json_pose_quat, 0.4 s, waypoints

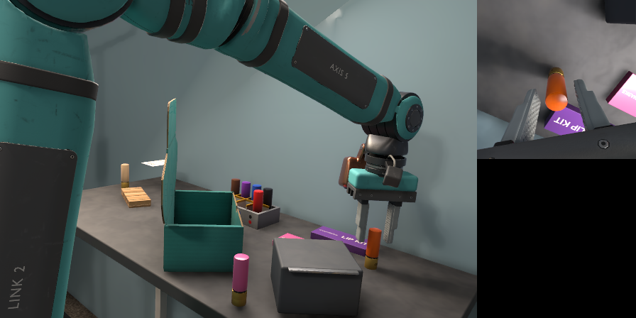R 661 -157 65, 0 1 -100, -68 74 1, 42. Base. Camera -28 -395 329, 75 63 -19, 65 -76 6
{"arm": {"position": [0.661, -0.157, 0.065], "rotation": [0.000, 0.363, -0.932, -0.004], "gripper": 0.042}, "base": [0.000, 0.000, 0.000]}

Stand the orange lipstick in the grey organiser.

{"arm": {"position": [0.661, -0.157, 0.069], "rotation": [0.001, 0.363, -0.932, -0.005], "gripper": 0.017}}
